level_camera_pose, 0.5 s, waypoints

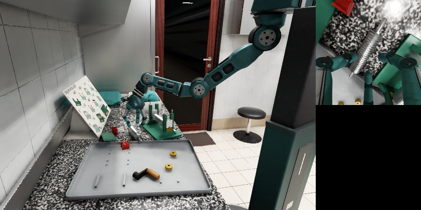R -115 442 951, 0 100 -4, 91 2 42, 50, tips 0 -36 152, 28 16 152, -28 16 152. Base. Camera 1358, 0 33 94, 100 -1 0
R471610488500600496591502542050t500500500i500500500m500500500 B500500500

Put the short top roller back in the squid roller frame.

R472611488503600496591499542051t500495500i496498501m504498501
